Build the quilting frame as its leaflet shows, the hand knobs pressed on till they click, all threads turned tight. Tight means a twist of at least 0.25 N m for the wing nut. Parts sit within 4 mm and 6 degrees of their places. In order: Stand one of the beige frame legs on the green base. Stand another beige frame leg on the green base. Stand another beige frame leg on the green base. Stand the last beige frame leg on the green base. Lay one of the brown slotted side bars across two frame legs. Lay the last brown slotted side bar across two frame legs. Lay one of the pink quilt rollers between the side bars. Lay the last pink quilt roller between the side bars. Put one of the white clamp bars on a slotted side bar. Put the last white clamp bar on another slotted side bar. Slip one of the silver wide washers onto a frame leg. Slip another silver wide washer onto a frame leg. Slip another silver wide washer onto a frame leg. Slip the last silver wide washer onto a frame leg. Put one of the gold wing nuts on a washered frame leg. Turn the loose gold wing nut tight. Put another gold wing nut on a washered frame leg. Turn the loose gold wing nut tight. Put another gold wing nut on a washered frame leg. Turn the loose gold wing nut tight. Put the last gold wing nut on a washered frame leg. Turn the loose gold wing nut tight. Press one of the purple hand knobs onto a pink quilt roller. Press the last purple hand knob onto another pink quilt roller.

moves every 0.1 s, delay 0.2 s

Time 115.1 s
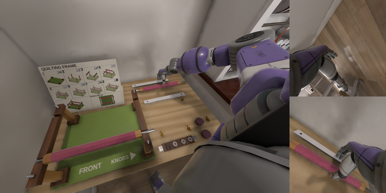C550 R531627393500600500475500597051t515513624i524580626m506579626r490540566e578536325 L496710137592540493533436569096t515512623i521394624m504394625r487393622e451601167 E460550

R500517500t500504500i500494500m500494500
R500510500501500500500t500504500i500494500m500494500
R500505500t500504500i500494500m500494500
Rt500504500i500494500m500494500
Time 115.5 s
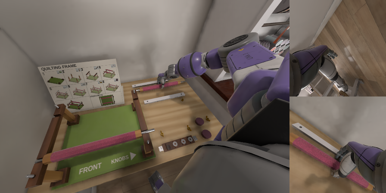C550 R531635393500600500475500597039t515518624i524574626m506571626r490540566e574538326 L496710137592540492533436569096t515512623i521394624m504394625r487393622e451601167 E460550

Rt500505500i500493500m500499500
Rt500505500i500493500m500500499
Rt500501500i500498500m500497499
Rt501509498i499494498m500492498r500500499
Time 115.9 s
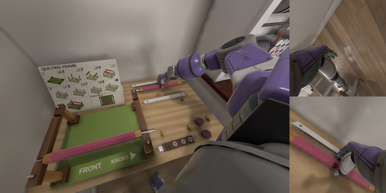C550 R531635393500600500475500597030t515522625i524567626m506567626r490540566e574539326 L496710137592540493533436569096t515512623i521394624m504394625r487393622e451601167 E460550

R500500500t502519495i498490496m500489496r500500497
Rt502526492i498487495m500488495
Rt502525492i498488496r500500497
Rt502525492i498487496m499488495r500500497
